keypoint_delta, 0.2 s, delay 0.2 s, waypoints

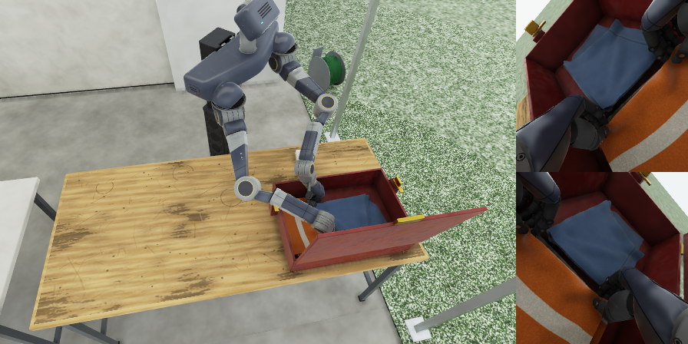R 310 1219 563, -24 97 -9, 91 25 34, 1, tips 21 43 122, 21 61 127, 4 57 125, -12 54 122, -28 56 109. L 272 1219 757, -26 97 0, -97 -26 0, 0, tips 16 -44 122, 21 -61 126, 4 -58 125, -12 -57 122, -28 -59 109. Base. Camera 1262, 2 80 60, 100 -3 0

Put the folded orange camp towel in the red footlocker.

R499499500482496492519506506t492485502i499503498m500507500r500510500l500510500 L498500500484496500520504501t499514503i500498499m500494501r500493500l500493500 B500500500
